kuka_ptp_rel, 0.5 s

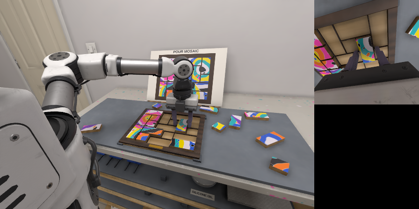R joints -47 108 90 116 73 83 -68, 665 -92 40, -1 0 -100, 1 -100 0, 48. Torso joints 571. Base. Camera 194 -193 389, 81 35 -47, 35 -93 -9

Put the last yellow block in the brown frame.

PTP_REL {A1 9.23, A2 0.21, A3 -1.38, A4 -6.53, A5 -1.51, A6 3.07, A7 10.28}
